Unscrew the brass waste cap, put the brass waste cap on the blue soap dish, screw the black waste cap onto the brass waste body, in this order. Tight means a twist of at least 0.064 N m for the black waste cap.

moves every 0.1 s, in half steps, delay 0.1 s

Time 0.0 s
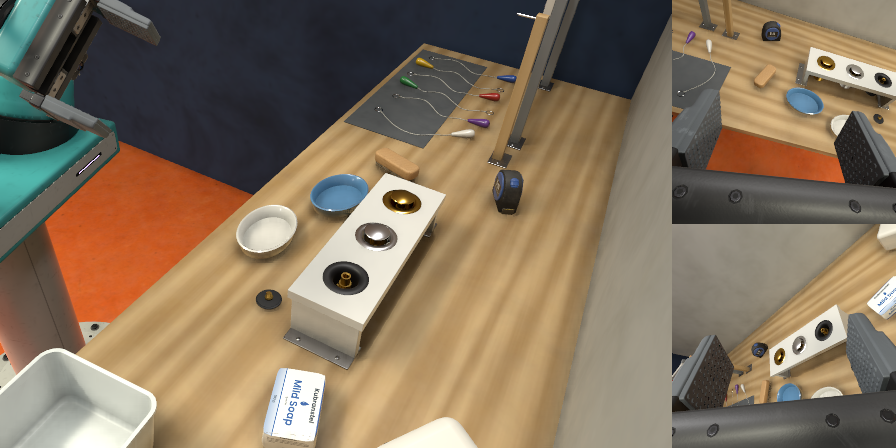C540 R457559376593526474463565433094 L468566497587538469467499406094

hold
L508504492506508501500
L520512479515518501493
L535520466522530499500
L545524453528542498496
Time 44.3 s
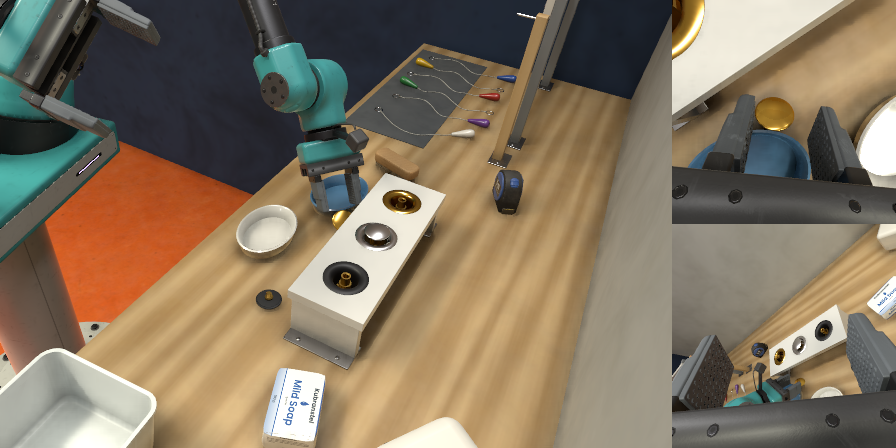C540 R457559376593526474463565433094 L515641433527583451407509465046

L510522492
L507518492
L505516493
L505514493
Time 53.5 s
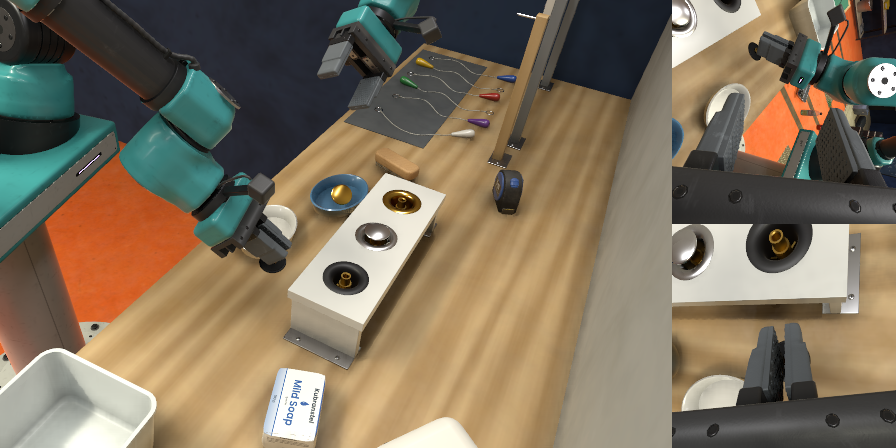C540 R494626392573569494468525409007 L511588434465550421432428485061

R508476517543512499500
R505484515537510500500
R507486513535508500500
R507484513535508500500
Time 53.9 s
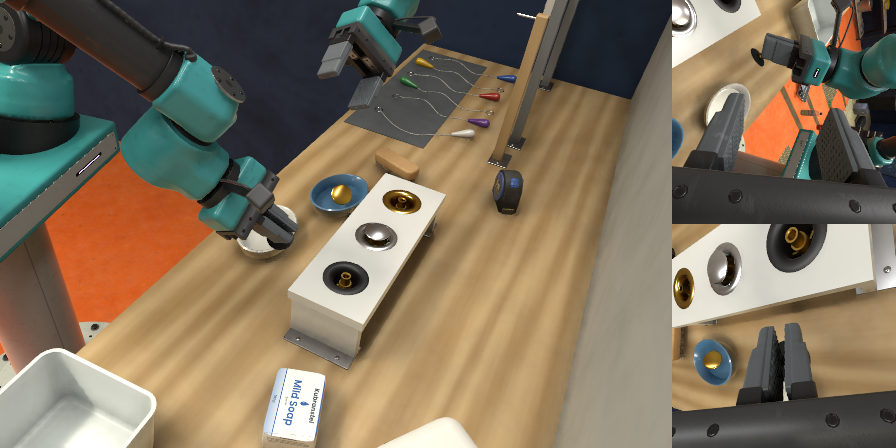C540 R495622396573568508461550423007 L511588434465550421432428485061

R507484513535508500500
R505486515533508503500
R505486515535506502500
R505484513534506505500
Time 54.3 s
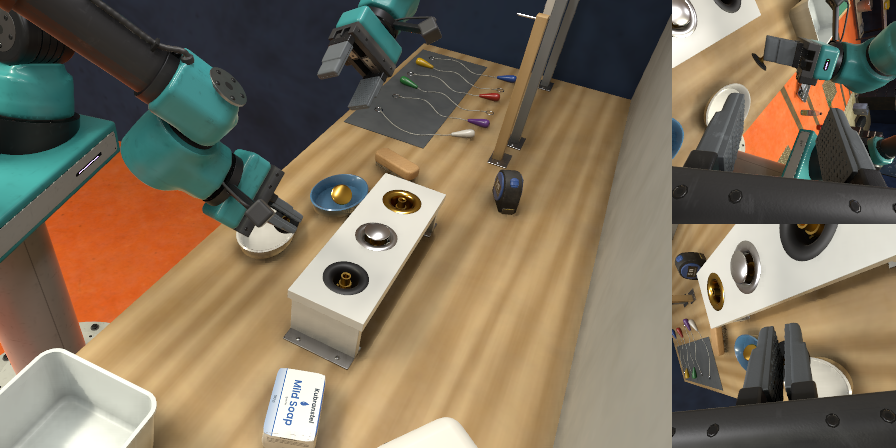C540 R497619399573565521456568441007 L511588434465550421432428485061

R507486513534506505500
R508486517536508504500
R507486515540510505500
R508478519550512503500
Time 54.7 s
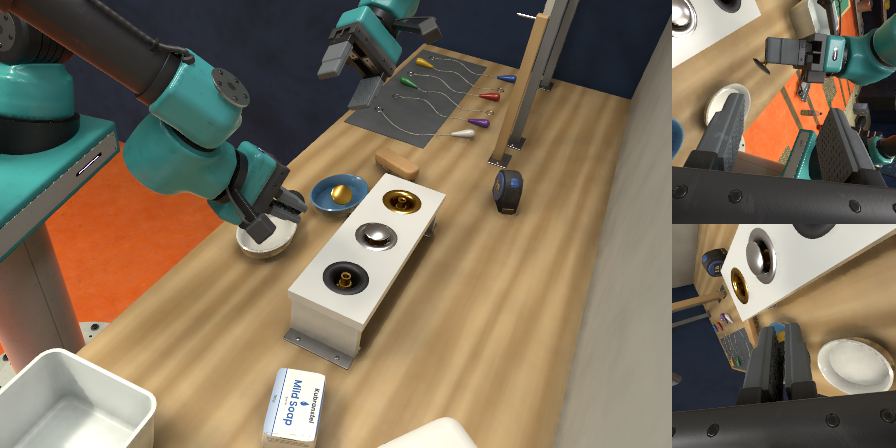C540 R498615402572560534450579464007 L511588434465550421432428485061

R511474522560514501500
R513470524563516498500
R514468526565518496500
R513466524564518494500
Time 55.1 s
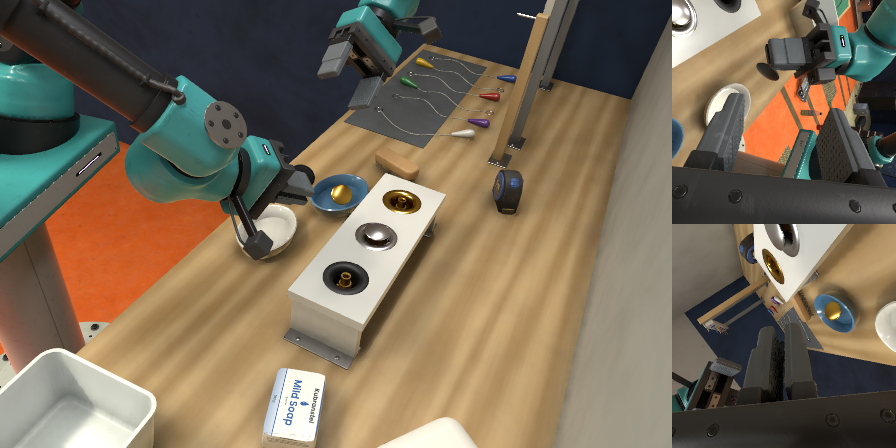C540 R501609408577541548449586509007 L511588434465550421432428485061

R515466521562518492500 L500500498
R515468523553518490500 L494504483
R515468523547518490500 L488510466
R515466523537516490500 L485514458
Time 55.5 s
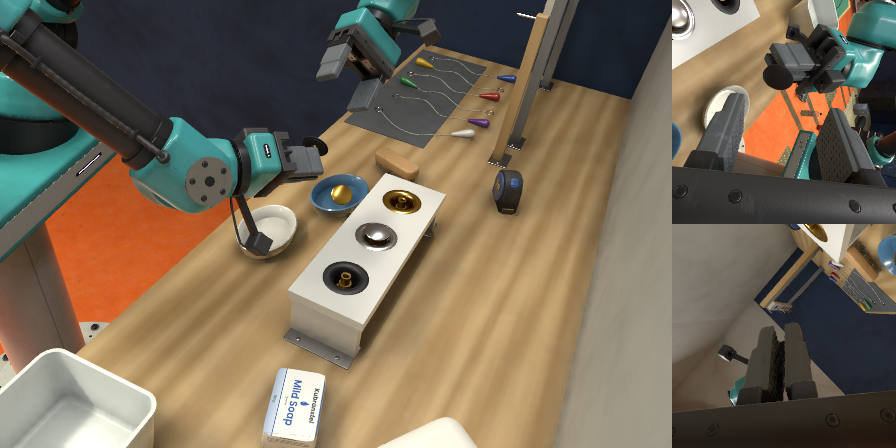C540 R504602413586516548458576549007 L509589430465550421432428485061

R515468521526512490500 L488512464
R509482512515506495500 L493506477
R503494503 L496502493
hold
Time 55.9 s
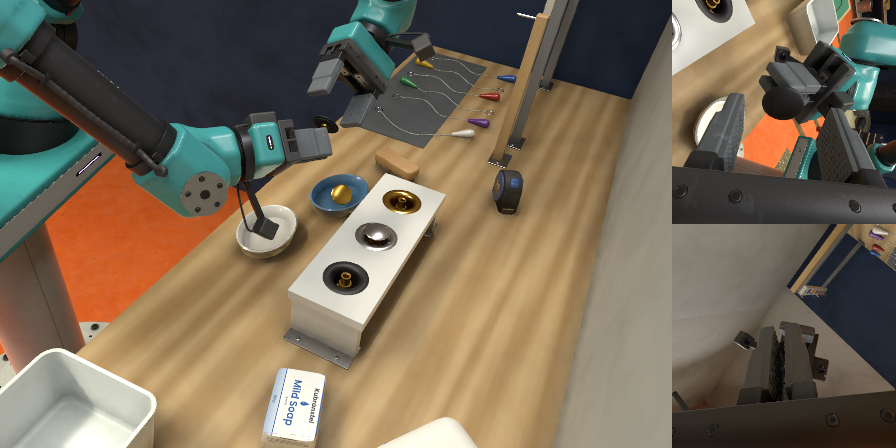C540 R506598416589506545464571561007 L507590425465550421432428485061

hold
L493510487498500500495
L486520474498500500490
L486520472
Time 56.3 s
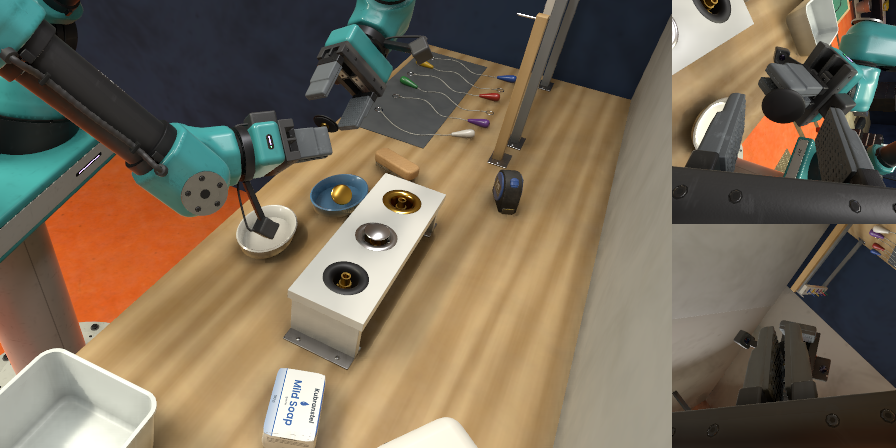C540 R506597416589506545464571561007 L506593422465550421432428485051

L489512480
L495508487
hold
hold
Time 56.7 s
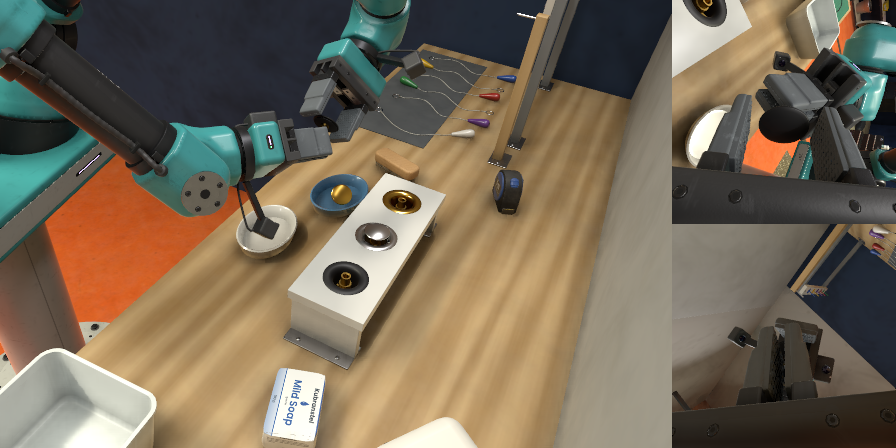C540 R506597416589506545464571561007 L505595419465550421432428485051

L500500502500500500480
hold
hold
hold
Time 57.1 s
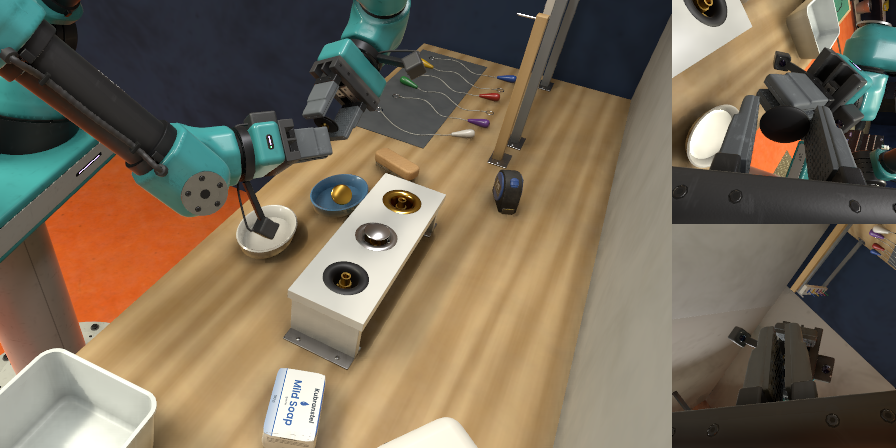C540 R506598416589507545464571561007 L505594419465550421432428485037

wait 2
L500500500502500500492
hold
L500500498500500500500
hold
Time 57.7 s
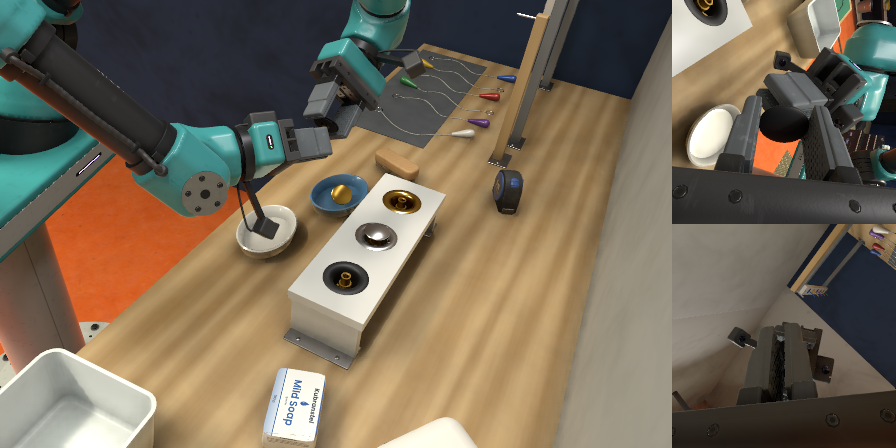C540 R506597416589507545464571561007 L505594419465550421432428485037

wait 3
R500500502502500498517
hold
R500502500500500500500
hold
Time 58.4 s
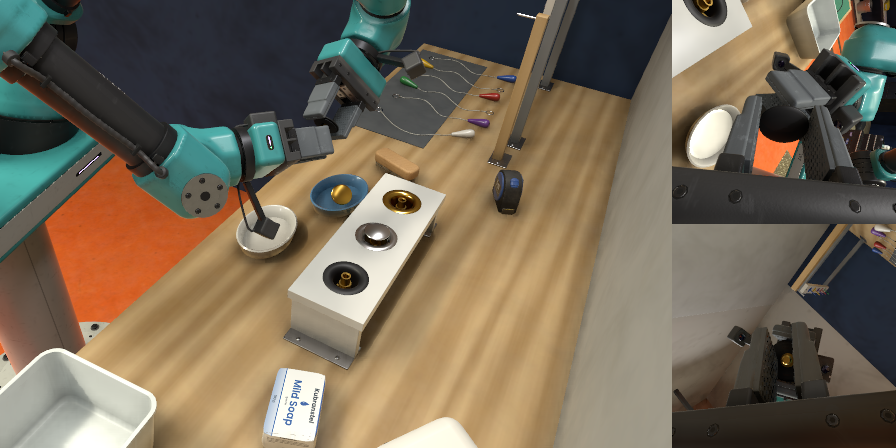C540 R506597416589505545465571561024 L505594419465550421432428485037

hold
hold
R482504484 L512494516502500498500
R462508469498502502500 L527492529505500497500
R452508457496506511500 L543506525517500492500
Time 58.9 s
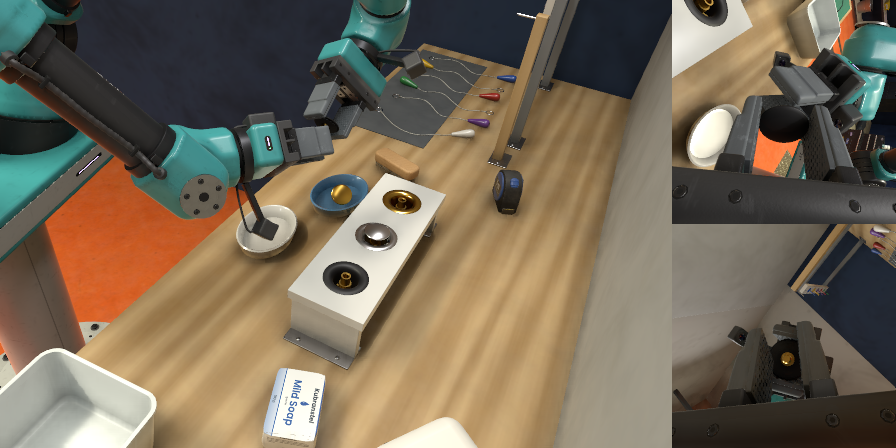C540 R504598413589506545465571561024 L506594421465551421431429484037

R453508455492512520500 L550524513528500488500
R457502452486518528500 L550530505536500486500
R460496458483520533500 L548532504542500485500
R464490459483520533500 L545534500545498482500
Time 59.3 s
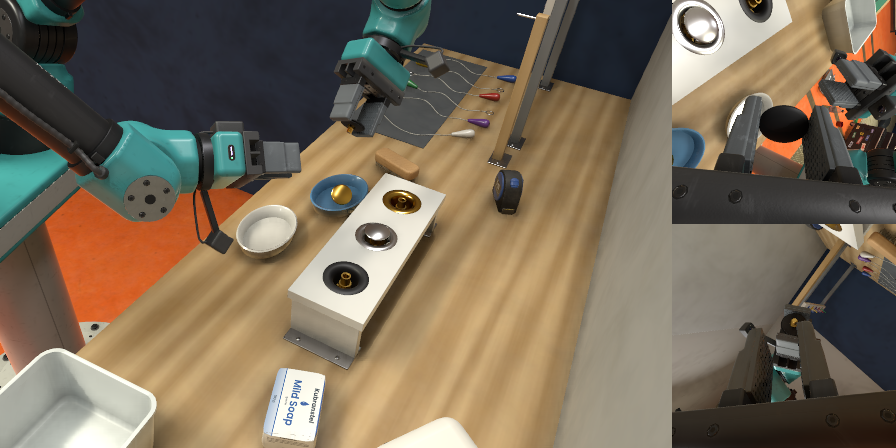C540 R494599404591524534459569559024 L517598425470569435426440470037

R469486462484518530500 L542534503545496482500
R469482462489518525500 L542534503545496482500
R472482467491514516500 L540534505545494482500
R483490479496508509500 L538536504545494480500
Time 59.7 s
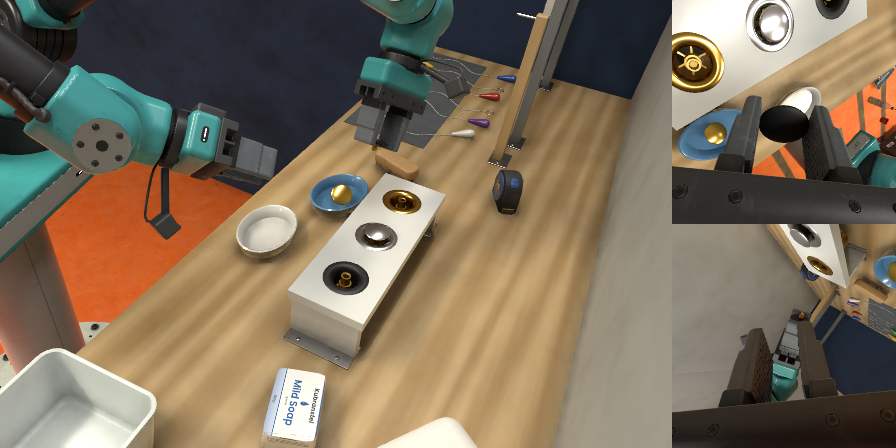C540 R487596395588544519454566559024 L526606425481590461420462453037

L538538506543492480500
L536538506539492483500
L530540508535494484500
L528542506526494488500
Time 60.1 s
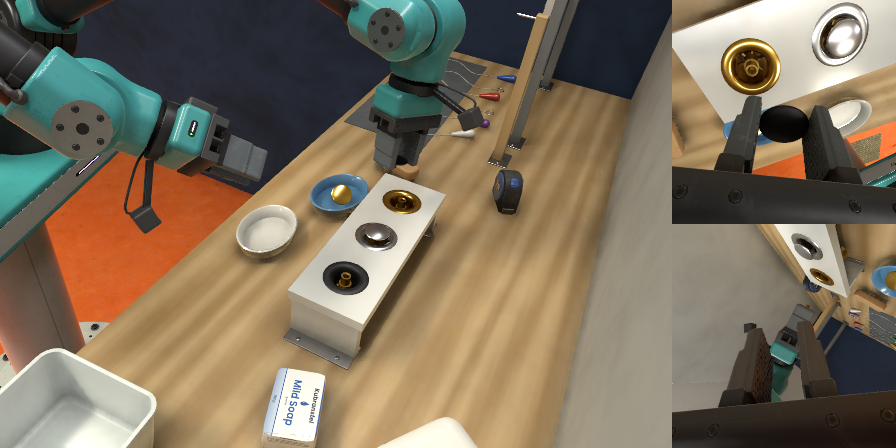C540 R485595393587547516453566559024 L534614427495599489420489441037

L526540505517496492500
L517526502509498496500
hold
hold
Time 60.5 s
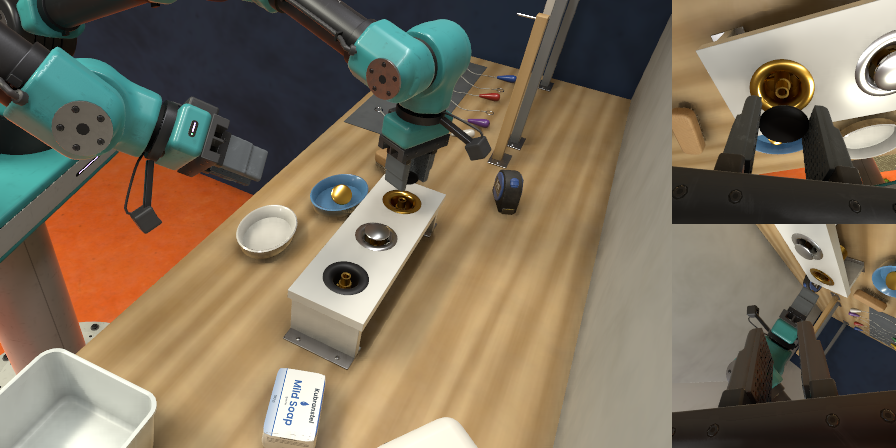C540 R485595393587547516453566559024 L538620428500600500421500438037

hold
L500516502
L500528502
L500532500
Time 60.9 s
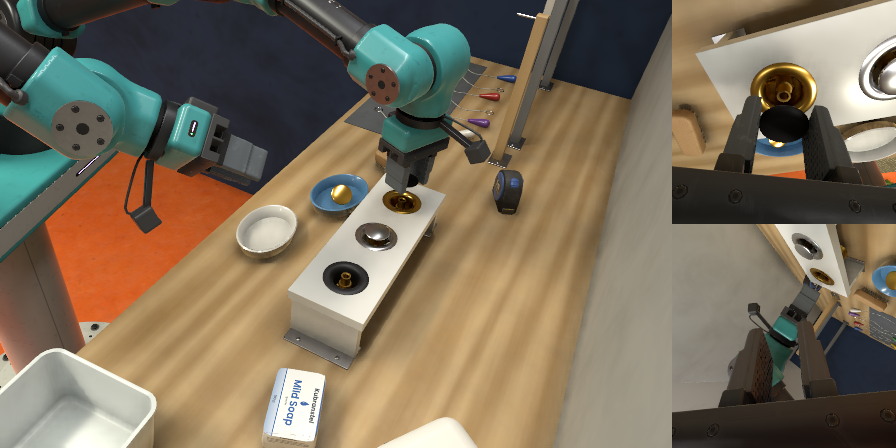C540 R485595393587547516453566559024 L538624428500600500421500438037

L498522500
L500518500
L500512500
L500510500
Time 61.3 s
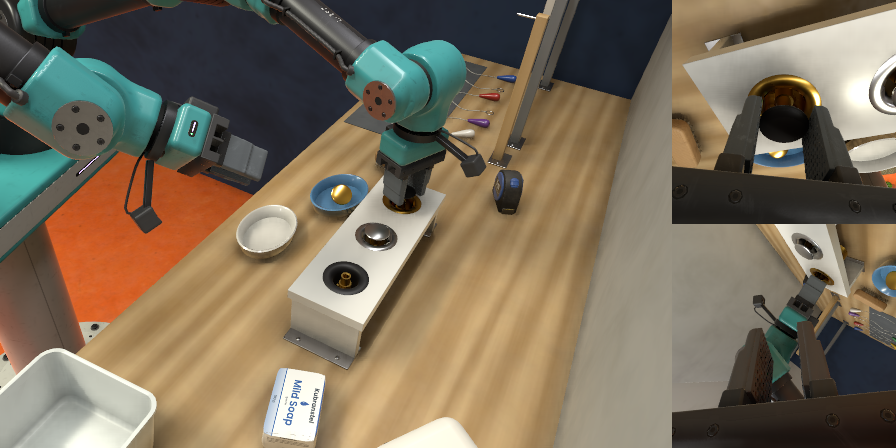C540 R485595393587547516453566559024 L538628428500600500421500438037

L500508500
L500506500500508500500
L500506500500518500500
L500506500500538500500
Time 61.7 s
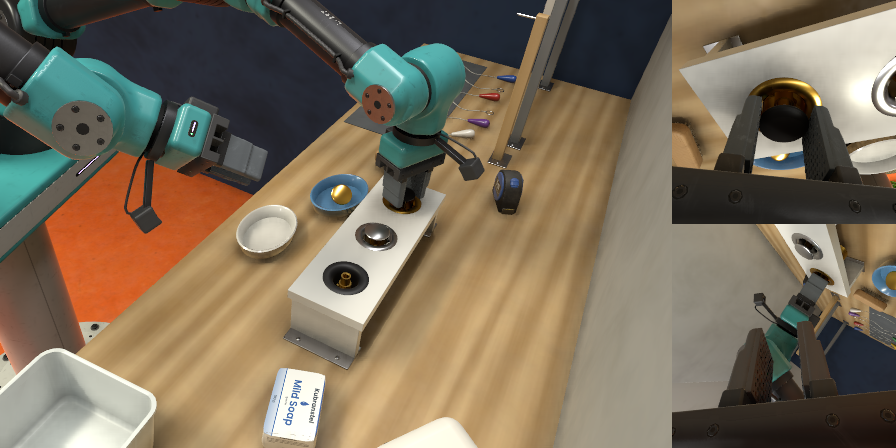C540 R485595393587547516453566559024 L538628428500600500418500443037

L500506500500558500500
L500506500500576500500
L500506500500584500500
L500500500500568500500
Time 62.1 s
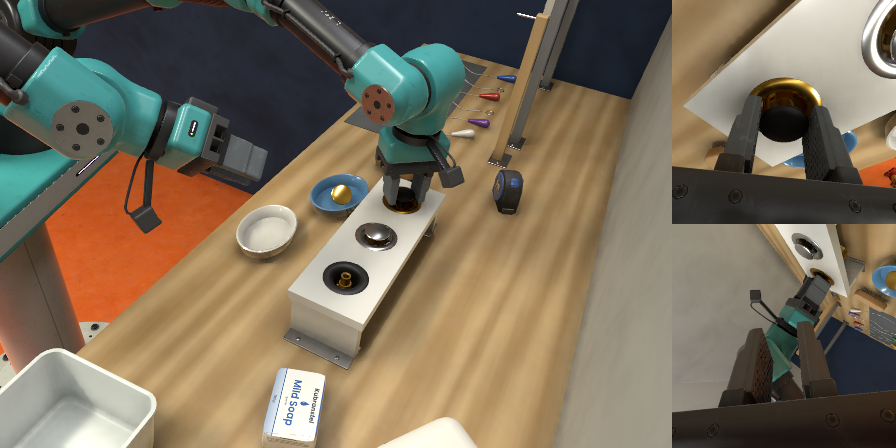C540 R485595393587547516453566559024 L538628428500600500400500491037

L500496500500550500500
L500494500500540500500
L500494500500536500500
L500494500500522500500
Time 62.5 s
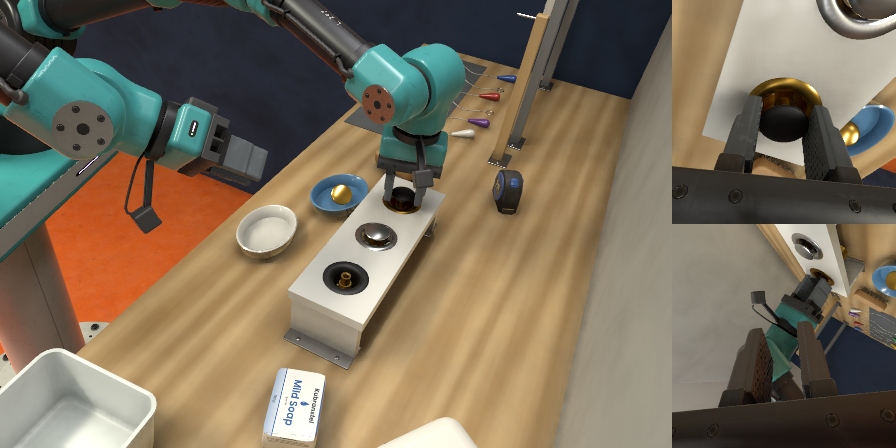C540 R485595393587547516453566559024 L538628428500600500403500524037

hold
hold
L500498500500520500500
L500500500500544500500
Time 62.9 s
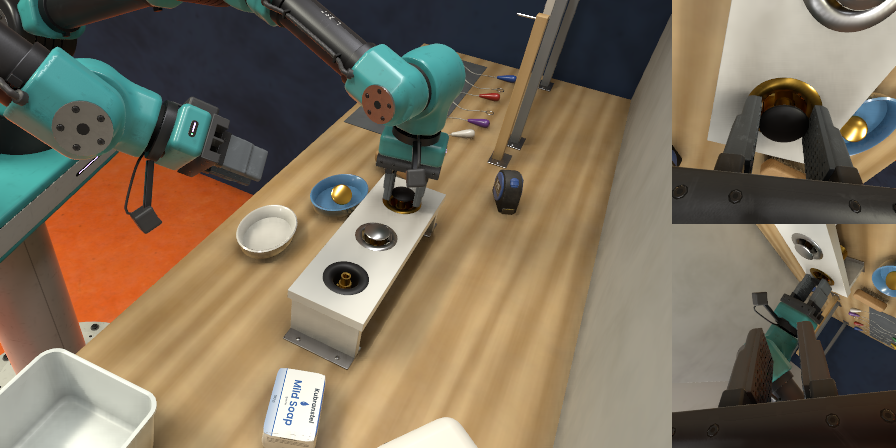C540 R485595393587547516453566559024 L538628428500600500406500533037

L500502500500570500500
L500502500500592500500
L500502500500602500500
L500502500500602500500
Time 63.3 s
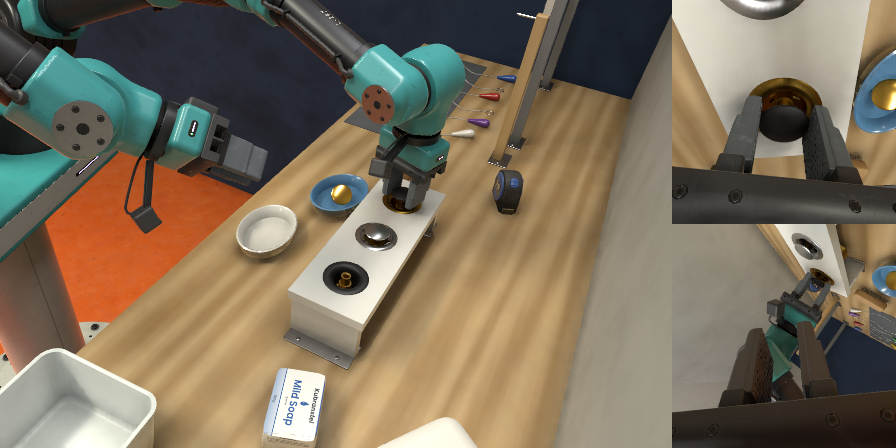C540 R485595393587547516453566559024 L538628428500600500443500582037

L500502500500604500500
L500502500500604500500
L500502500500604500500
L500502500500604500500
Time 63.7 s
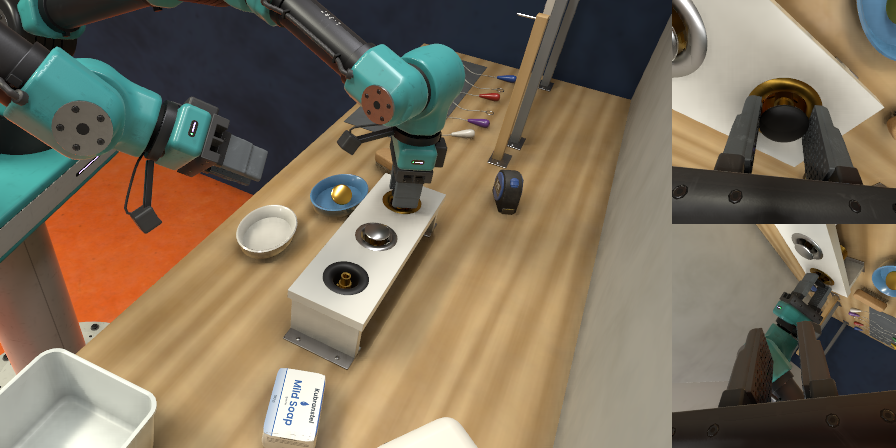C540 R485595393587547516453566559024 L538628428500600500517500599037

L500502500500604500500
L500502500500604500500
L500502500500602500500
L500502500500604500500
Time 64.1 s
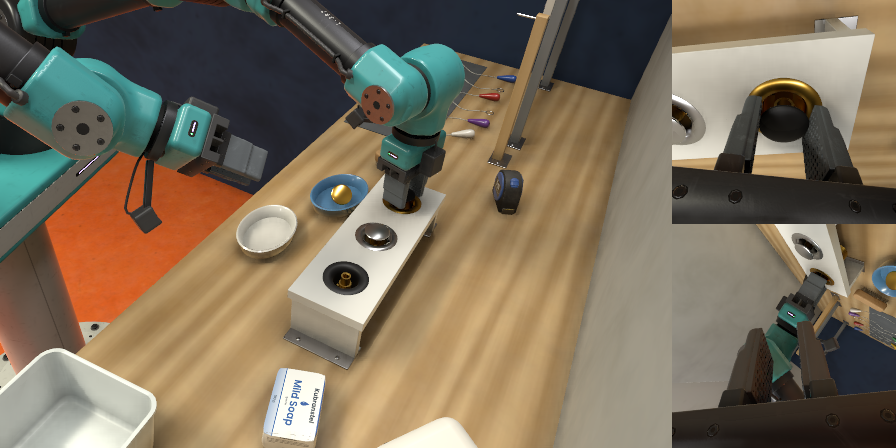C540 R485595393587547516453566559024 L538628428500600500581500558037

L500502500500604500500
L500502500500604500500
L500502500500602500500
L500502500500604500500
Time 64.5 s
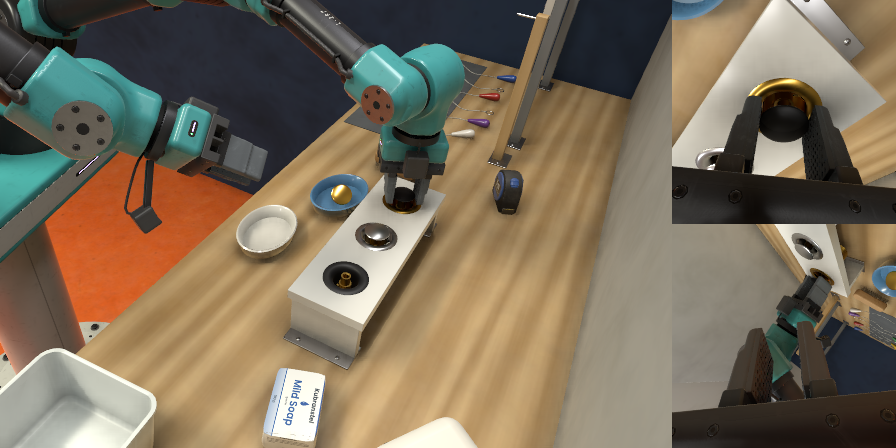C540 R485595393587547516453566559024 L538628428500600500599500485037

L500502500500604500500
L500502500500606500500
L500502500500604500500
L500502500500604500500
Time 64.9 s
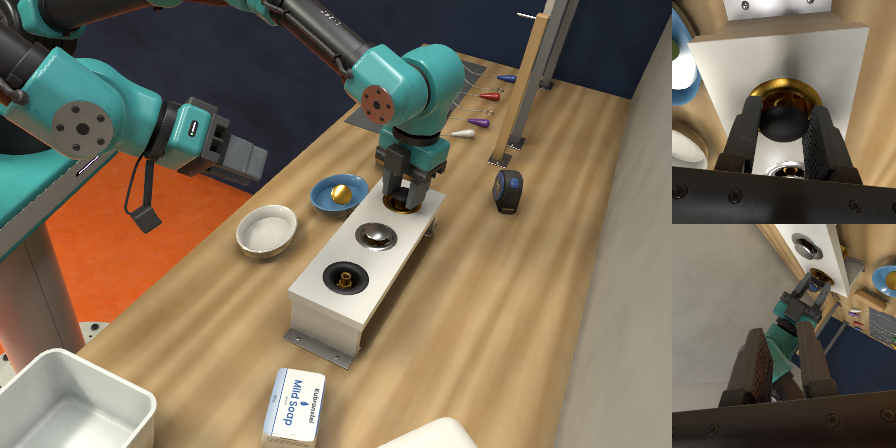C540 R485595393587547516453566559024 L538628428500600500559500419037

L500502500500602500500
L500502500500602500500
L500502500500600500500
L500502500500592500500
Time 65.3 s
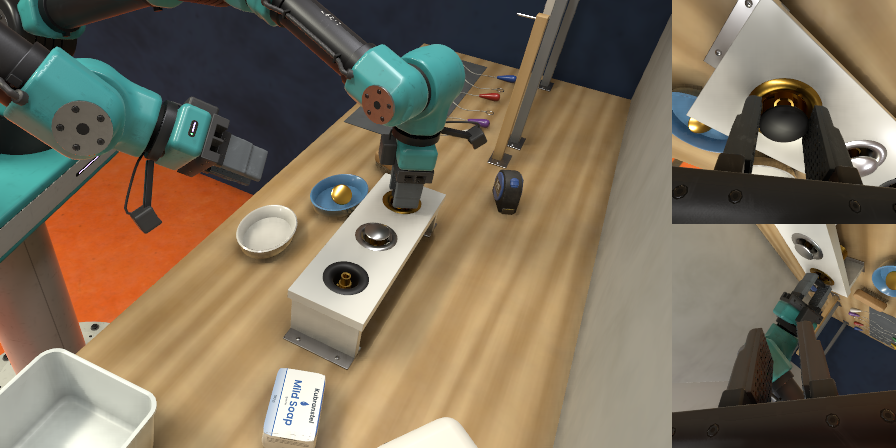C540 R485595393587547516453566559024 L538628428500600500486500401037

L500502500500580500500
L500502500500548500500
hold
hold
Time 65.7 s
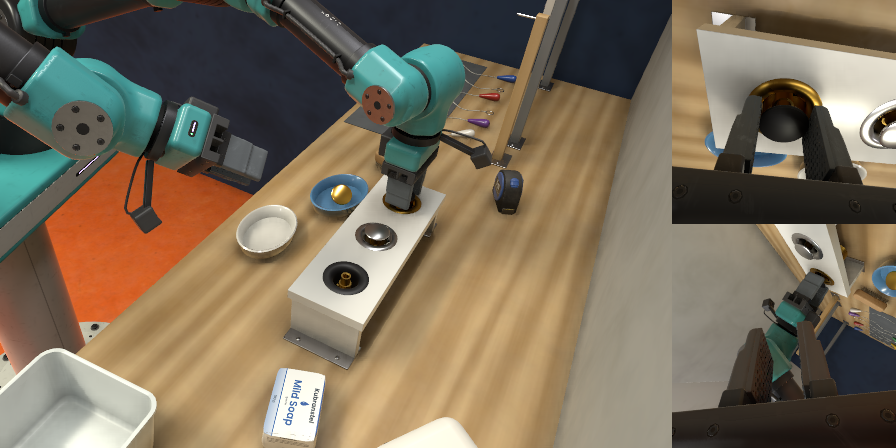C540 R485595393587547516453566559024 L538628428500600500450500414037

hold
L500502500500478500510
L500500500500454500500
L500498500500426500500
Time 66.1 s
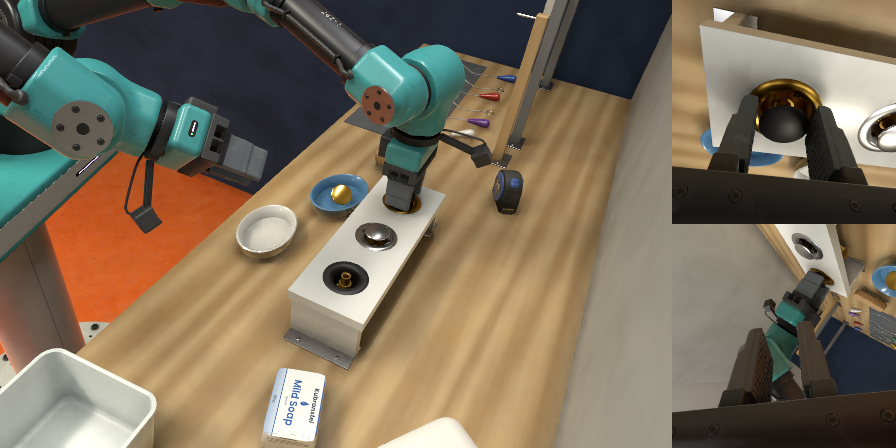C540 R485595393587547516453566559024 L538629428500600500464500407047

L500498500500406500500
L500500500500396500500
L500500500500394500500
L500500500500394500500
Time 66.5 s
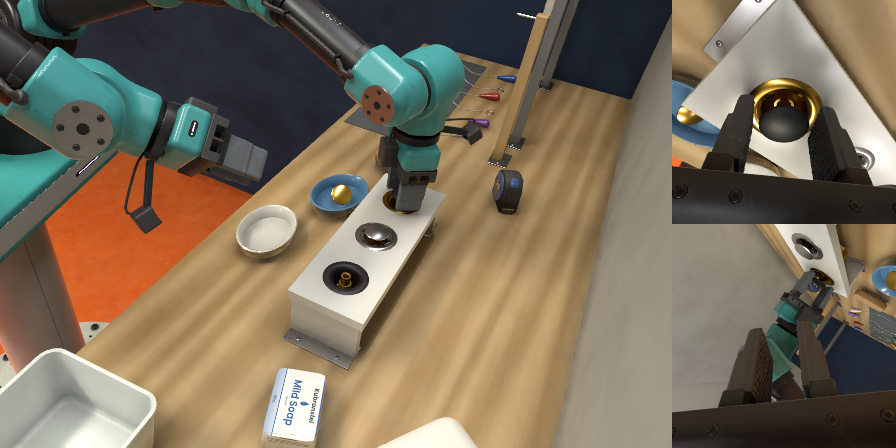C540 R485595393587547516453566559024 L538629428500600500537500407047

L500500500500394500500
L500500500500394500500
L500500500500394500500
L500500500500394500500
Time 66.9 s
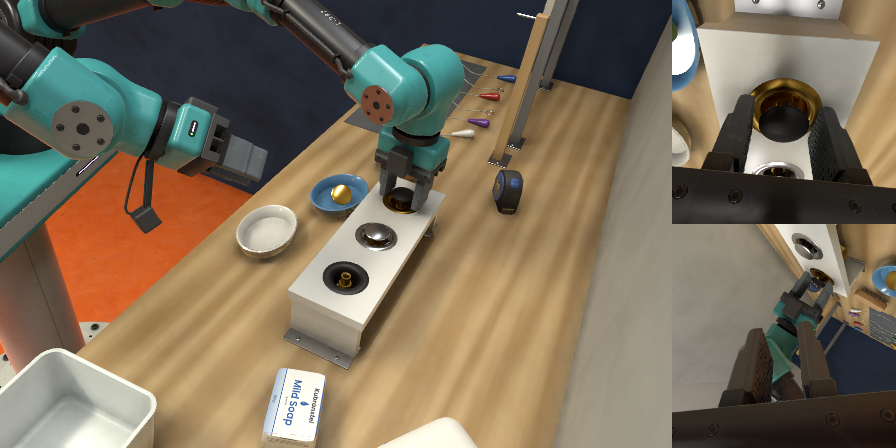C540 R485595393587547516453566559024 L538629428500600500592500461047

L500500500500394500500
L500500500500394500500
L500500500500396500500
L500500500500394500500
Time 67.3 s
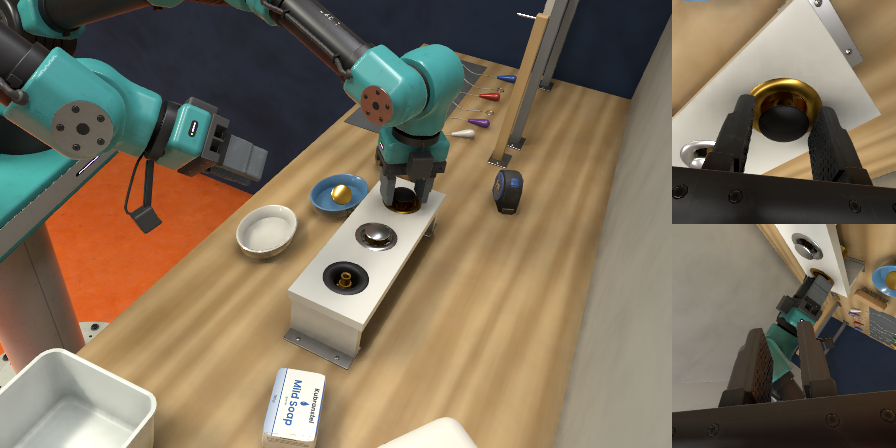C540 R485595393587547516453566559024 L538628428501600500592499539047

L500500500500394500500
L500500500500394500500
L500500500498394500500
L500500500498394500500
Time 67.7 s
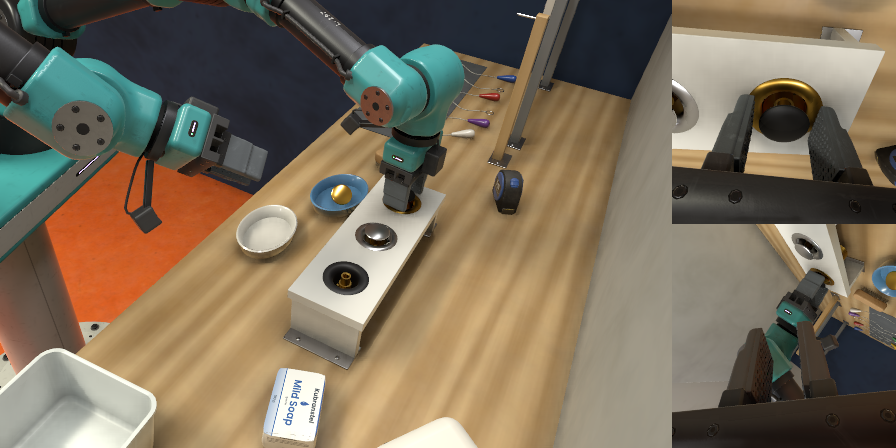C540 R485595393587547516453566559024 L538629428500600500537500593047

L500500502500394500500
L500500500500394500500
L500500500500394500500
L500500500500394500500
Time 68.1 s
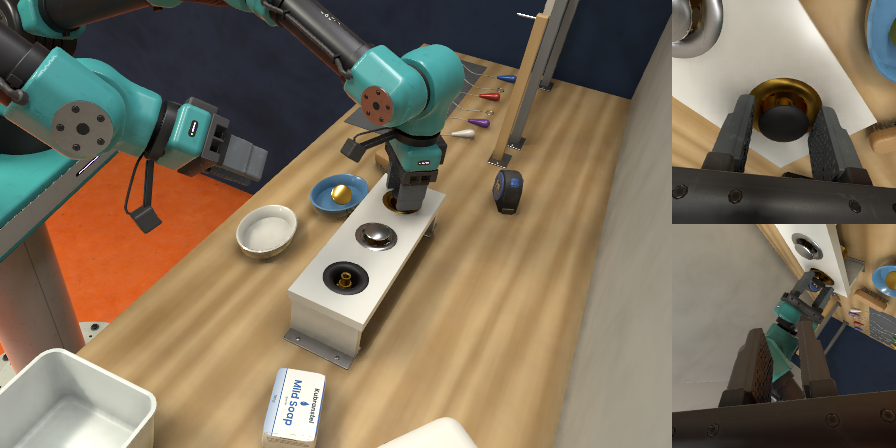C540 R485595393587547516453566559024 L538628428500600500460500592047

L500500500500392500500
L500500500498396500500
L500500500498396500500
L500500500500394500500
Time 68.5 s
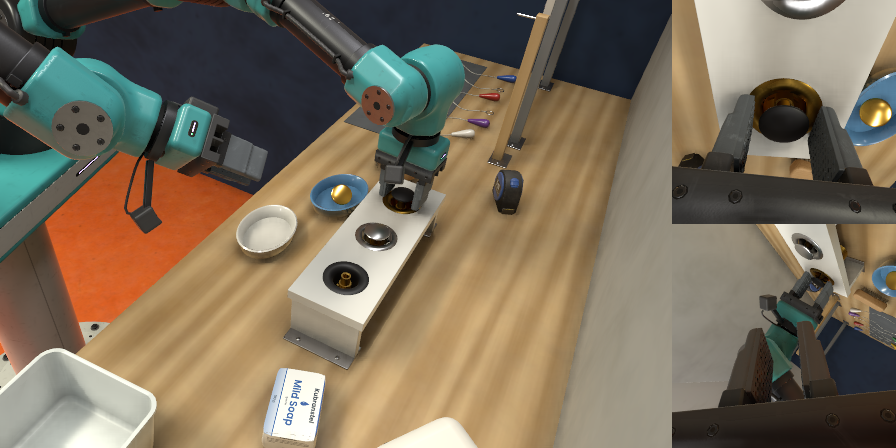C540 R485595394587547516453566559024 L538629428500600500406500535047

L500500500500394500500
L500500500500396500500
L500498500500402500500
L500500498500414500485
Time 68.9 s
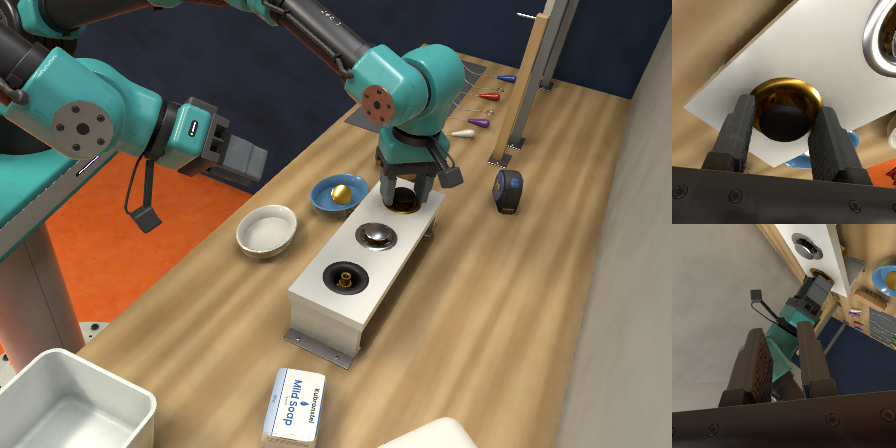C540 R485595393587547516453566559024 L538628428500600500408500460047

L500500500500458500500
L500500500500512500500
L500500500500560500500
L500500500500590500500
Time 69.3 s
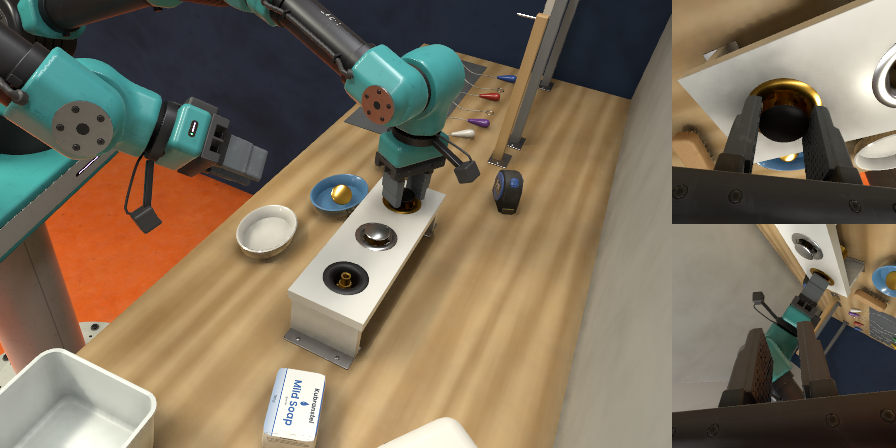C540 R485595393587547516453566559024 L538628428500600500408500462036

L500500500500602500494
L500500500500604500500
L500500500500606500500
L500500500500606500500
